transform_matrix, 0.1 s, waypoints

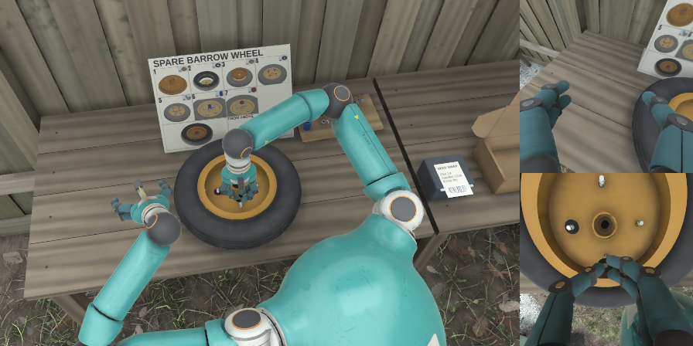R 422 5 118, 0 0 -100, -50 -87 0, 3, tips 0 -11 146, 12 8 147, -12 9 146. L 543 229 199, 81 -11 -58, -14 -99 -1, 105, tips 0 62 145, 12 -60 147, -12 -60 147. Base. Camera -115 394 1246, 42 -36 -84, -64 -77 1
right matrix: 0.867 -0.498 -0.003 0.422 -0.498 -0.867 0.005 0.005 -0.005 -0.003 -1.000 0.118; gripper: 0.003; thumb: 0.000 -0.011 0.146; index: 0.012 0.008 0.147; middle: -0.012 0.009 0.146
left matrix: 0.574 -0.143 0.806 0.543 -0.090 -0.990 -0.112 0.229 0.814 -0.008 -0.581 0.199; gripper: 0.105; thumb: 0.000 0.062 0.145; index: 0.012 -0.060 0.147; middle: -0.012 -0.060 0.147
base: 0.000 0.000 0.000

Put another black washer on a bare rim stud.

right matrix: 0.863 -0.505 -0.003 0.422 -0.505 -0.863 0.008 0.005 -0.006 -0.005 -1.000 0.119; gripper: 0.000; thumb: 0.000 0.001 0.141; index: 0.012 0.000 0.144; middle: -0.012 0.001 0.143
left matrix: 0.577 -0.147 0.803 0.543 -0.092 -0.989 -0.116 0.228 0.812 -0.007 -0.584 0.199; index: 0.012 -0.061 0.147; middle: -0.012 -0.060 0.146
